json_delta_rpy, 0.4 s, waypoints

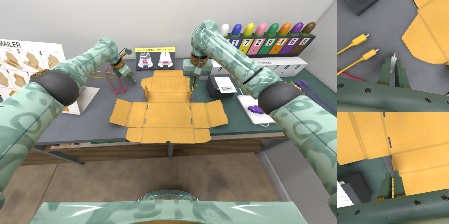R 599 -117 96, -1 1 -100, -2 100 1, 6. L 727 215 23, 21 -23 -95, -75 -66 0, 11. Base. Head 0 54. Camera 179 0 469, 58 0 -81, 0 -100 0

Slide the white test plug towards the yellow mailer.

{"right": {"position": {"x": 0.0, "y": -0.2, "z": 0.0}, "grip": 0.07}, "left": {"position": {"x": -0.6, "y": -0.4, "z": -5.4}, "rotation": {"roll": 0.1, "pitch": 0.0, "yaw": 0.1}, "grip": 0.08}}
